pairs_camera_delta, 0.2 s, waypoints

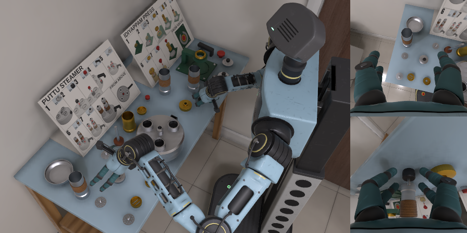R 130 -79 1622, -19 20 96, -92 31 -25, 43, tips 19 -30 131, 19 29 131, -19 30 131, -19 -29 131. L -223 169 1152, -55 37 75, 30 -75 59, 112, tips 19 66 131, 19 -66 131, -19 -66 131, -19 66 131. Base. Camera 2022, 0 -62 -79

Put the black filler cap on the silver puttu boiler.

R: position x=-4 y=-9 z=+3 rotation rx=-8.5 ry=+4.3 rz=+0.5 grip=+2 thumb thumb_x=+0 thumb_y=-1 thumb_z=+0 index index_x=+0 index_y=+2 index_z=+0 middle middle_x=+0 middle_y=+2 middle_z=+0 ring ring_x=+0 ring_y=-2 ring_z=+0 | L: position x=+0 y=+0 z=+0 thumb thumb_x=+0 thumb_y=+0 thumb_z=+0 index index_x=+0 index_y=+0 index_z=+0 middle middle_x=+0 middle_y=+0 middle_z=+0 ring ring_x=+0 ring_y=+0 ring_z=+0 | base forward=+0 left=+0 turn_left=+0.0
